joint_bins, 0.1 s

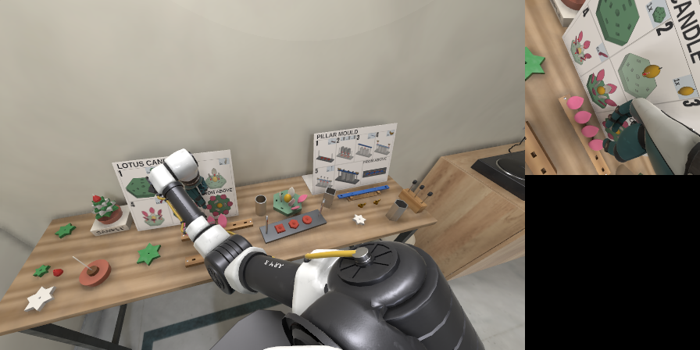R joints 40 -8 69 -18 -97 2, 559 -202 147, -40 -14 -90, 91 -11 -39, 18, tips 15 31 124, 24 63 125, 6 63 125, -10 40 66, -22 39 59. Torso joints 460. Base. Head -42 42. Camera 55 -58 728, 55 -49 -67, -66 -75 0

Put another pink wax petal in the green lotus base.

133 126 105 122 140 152 47 128 128 128 128 128 128 128 128 128 128 128 128 128 128 128 128 128 128 128 128 128
